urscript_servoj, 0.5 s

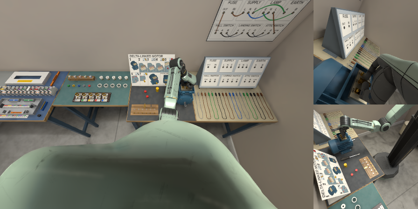R joints -8 33 76 -38 -103 75, 708 -37 193, 0 0 -100, 21 -98 0, 0, tips 22 42 129, 24 68 131, 8 54 76, -13 52 67. Torso joints 752. Base. Camera 92 20 914, 46 15 -88, 31 -95 0
servoj([-0.1341, 0.5774, 1.3272, -0.6619, -1.7908, 1.3058])
rq_move(254)
set_thumb([0.022, 0.042, 0.129])
set_index([0.024, 0.068, 0.131])
set_middle([0.008, 0.054, 0.076])
set_ring([-0.013, 0.052, 0.067])
set_torso([0.752])
set_base([0.000, 0.000, 0.0000])

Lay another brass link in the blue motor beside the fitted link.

servoj([-0.1338, 0.5749, 1.3120, -0.6594, -1.7767, 1.3170])
rq_move(255)
set_thumb([0.023, 0.048, 0.126])
set_index([0.025, 0.062, 0.128])
set_base([0.000, 0.000, 0.0003])
